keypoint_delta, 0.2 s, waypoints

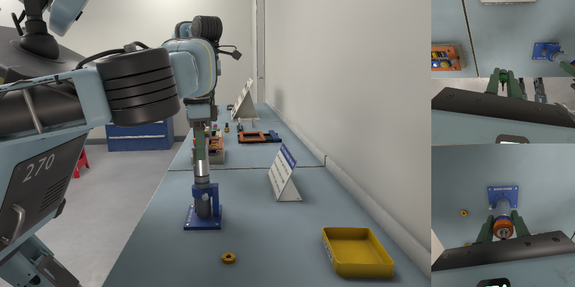R -48 209 740, 0 100 0, -15 0 99, 38. L -22 111 962, -1 100 0, -28 0 -96, 16. Base. Camera 386, -1 25 97, 100 4 0

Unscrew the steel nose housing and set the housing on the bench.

R503499502504500537497500457 L501500500504501517495501485 B500500500
